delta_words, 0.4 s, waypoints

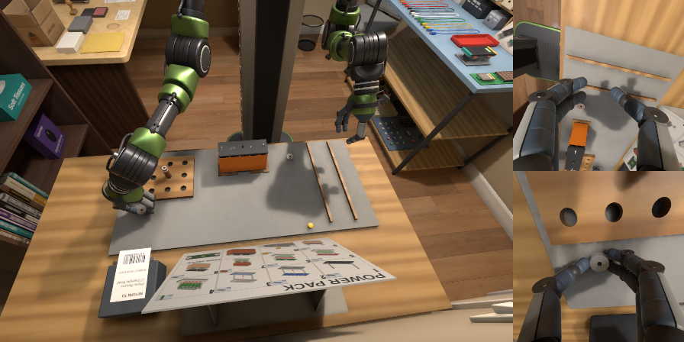R -327 661 285, 0 100 0, 99 0 12, 24, tips 0 -21 145, 12 20 147, -12 20 147. L 297 529 488, -1 100 -1, 25 -1 -97, 33, tips 0 25 145, 12 -25 147, -12 -24 147. Base. Camera 688, 3 84 55, 100 -3 0

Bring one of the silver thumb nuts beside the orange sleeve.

R right 0 tipaway 0 close 19t500506498i500495499m500495498 L right 0 open 1t500500499i500500500m500500500 B500500500
